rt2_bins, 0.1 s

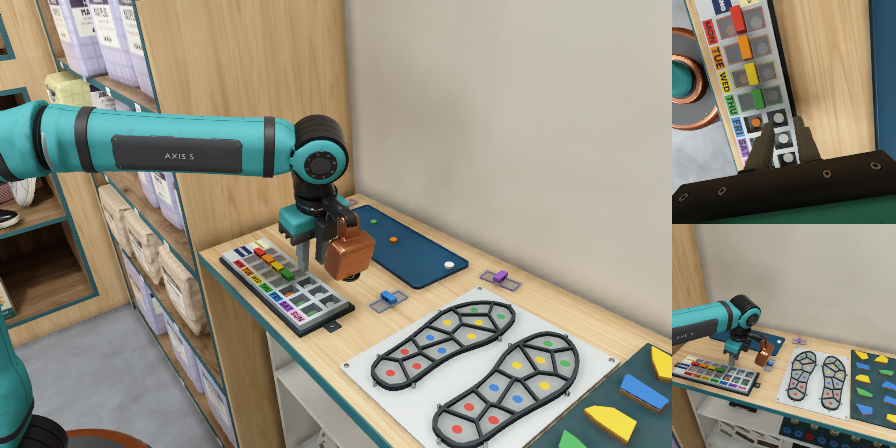R 631 -176 66, -3 24 -97, 99 11 0, 26. Camera 327 -867 523, 41 79 -46, 87 -49 -7

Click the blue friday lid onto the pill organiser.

0 140 113 124 120 128 129 195
